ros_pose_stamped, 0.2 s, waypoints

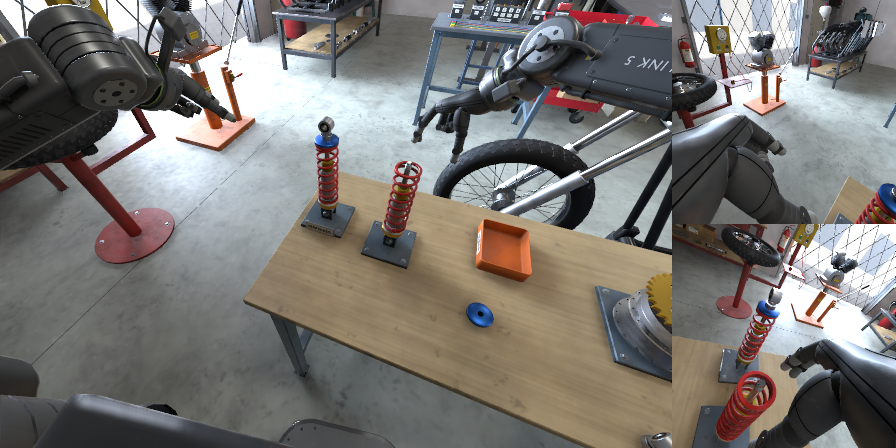R 606 -80 329, -16 14 -98, 65 76 0, 74, tips 13 -4 105, 20 83 106, 5 83 105, -8 34 55, -18 33 49. L 538 303 400, 52 -45 -73, -66 -75 0, 43, tips 13 0 104, 13 -75 107, 5 -36 62, -8 -34 55, -18 -33 50. Base. Camera 131 17 615, 65 13 -75, 20 -98 0
right_pose: {position: {x: 0.6060, y: -0.0802, z: 0.3292}, orientation: {x: -0.346, y: -0.932, z: -0.039, w: 0.099}}
right_gripper: {position: 0.0737}
right_thumb: {thumb_x: 0.0129, thumb_y: -0.0036, thumb_z: 0.1047}
right_index: {index_x: 0.0197, index_y: 0.0826, index_z: 0.1058}
right_middle: {middle_x: 0.0052, middle_y: 0.0828, middle_z: 0.1055}
right_ring: {ring_x: -0.0082, ring_y: 0.0340, ring_z: 0.0546}
right_little: {little_x: -0.0177, little_y: 0.0326, little_z: 0.0494}
left_pose: {position: {x: 0.5379, y: 0.3027, z: 0.4004}, orientation: {x: 0.870, y: -0.327, z: 0.345, w: 0.129}}
left_gripper: {position: 0.0434}
left_thumb: {thumb_x: 0.0126, thumb_y: 0.0004, thumb_z: 0.1044}
left_index: {index_x: 0.0130, index_y: -0.0751, index_z: 0.1074}
left_middle: {middle_x: 0.0052, middle_y: -0.0362, middle_z: 0.0619}
left_ring: {ring_x: -0.0084, ring_y: -0.0339, ring_z: 0.0555}
left_little: {little_x: -0.0182, little_y: -0.0330, little_z: 0.0499}
base: {forward: 0.0000, left: 0.0000, turn_left: 0.000}

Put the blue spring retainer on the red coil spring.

right_pose: {position: {x: 0.5719, y: -0.1293, z: 0.3188}, orientation: {x: -0.383, y: -0.909, z: -0.064, w: 0.150}}
right_thumb: {thumb_x: 0.0130, thumb_y: -0.0027, thumb_z: 0.1047}
right_index: {index_x: 0.0201, index_y: 0.0823, index_z: 0.1058}
right_middle: {middle_x: 0.0051, middle_y: 0.0830, middle_z: 0.1055}
right_ring: {ring_x: -0.0082, ring_y: 0.0343, ring_z: 0.0545}
right_little: {little_x: -0.0174, little_y: 0.0327, little_z: 0.0495}
left_pose: {position: {x: 0.5376, y: 0.3022, z: 0.4006}, orientation: {x: 0.871, y: -0.327, z: 0.344, w: 0.128}}
left_thumb: {thumb_x: 0.0124, thumb_y: 0.0002, thumb_z: 0.1044}
left_index: {index_x: 0.0126, index_y: -0.0785, index_z: 0.1053}
left_middle: {middle_x: 0.0052, middle_y: -0.0361, middle_z: 0.0617}
left_ring: {ring_x: -0.0087, ring_y: -0.0340, ring_z: 0.0552}
left_little: {little_x: -0.0180, little_y: -0.0330, little_z: 0.0500}
base: {forward: 0.0001, left: -0.0001, turn_left: 0.000}
